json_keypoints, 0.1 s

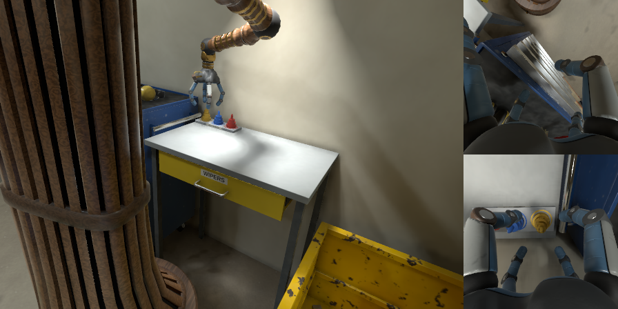R 749 -23 975, 1 0 -100, 87 50 0, 105, tips 0 -63 179, 62 0 179, 0 62 179, -62 0 179. L 398 339 1033, 0 0 -100, -99 14 0, 83, tips 0 52 179, 146 0 158, 0 -51 179, -141 0 162. Base. Camera -623 -560 1342, 88 24 -41, 30 -95 8
{"right": {"points": [748.0, -22.9, 1095.4, 694.5, -54.6, 975.2, 802.8, 8.0, 975.6], "thumb": [0.0, -62.8, 179.2], "index": [61.8, 0.2, 179.2], "middle": [0.2, 61.8, 178.9], "ring": [-61.6, 0.1, 179.4]}, "left": {"points": [398.2, 339.1, 1153.0, 347.4, 346.1, 1033.0, 449.3, 331.8, 1033.1], "thumb": [0.0, 51.6, 178.8], "index": [145.9, -0.1, 157.7], "middle": [0.0, -50.8, 178.5], "ring": [-141.2, 0.1, 161.7]}, "base": [0.0, 0.0, 0.000]}

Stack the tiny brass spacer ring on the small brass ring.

{"right": {"points": [734.4, -25.9, 1112.5, 667.0, -65.3, 992.4, 802.3, 12.9, 992.5], "thumb": [0.0, -79.8, 179.2], "index": [80.8, 0.2, 179.2], "middle": [0.2, 79.8, 178.9], "ring": [-80.6, 0.0, 179.4]}, "left": {"points": [398.0, 338.9, 1153.2, 331.9, 348.0, 1033.0, 464.5, 329.4, 1033.3], "thumb": [0.0, 68.6, 178.8], "index": [145.9, -0.1, 157.9], "middle": [0.0, -68.8, 178.6], "ring": [-144.7, 0.1, 158.3]}}
